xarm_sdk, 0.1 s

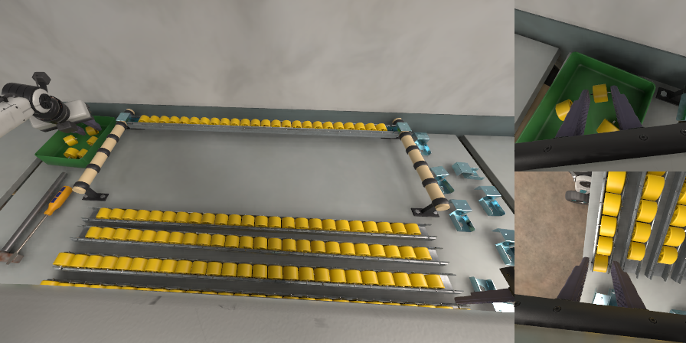R 162 -417 41, 0 0 -100, 100 0 0, 42. L 649 622 35, 50 28 -82, 49 -87 0, 40. Base. Head 3 54. Camera 143 4 525, 58 3 -81, 5 -100 0
right.set_servo_cartesian([162.2, -416.7, 41.0, 180.0, -0.1, 90.0])
right.set_gripper_position(278)
left.set_servo_cartesian([648.9, 622.0, 35.0, -179.9, -34.8, 29.5])
left.set_gripper_position(266)
base.move(0.0, 0.0, 0.0)
head.move(2.8, 54.4)

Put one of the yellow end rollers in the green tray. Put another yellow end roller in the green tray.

right.set_servo_cartesian([162.1, -416.8, 40.9, 180.0, -0.1, 90.0])
left.set_servo_cartesian([649.3, 621.9, 35.3, -180.1, -34.8, 29.6])
left.set_gripper_position(265)
base.move(-0.1, 0.0, 0.0)
head.move(3.0, 54.3)
